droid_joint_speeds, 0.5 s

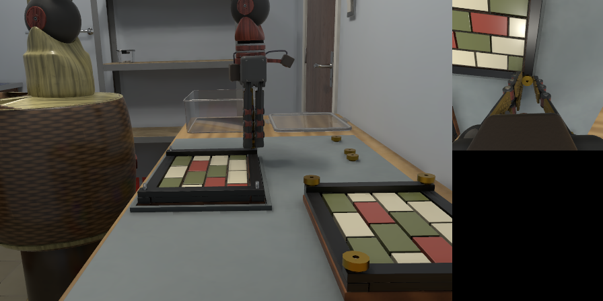R joints 33 12 36 100 0 31 156, 445 -271 71, 0 0 -100, 16 99 0, 24. Torso joints 255. Camera 139 -1132 268, 26 93 -24, 96 -28 -3

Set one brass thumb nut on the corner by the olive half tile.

[0.00, 0.03, -0.06, 0.04, 0.00, -0.01, 0.24, 0.71, 0.000]
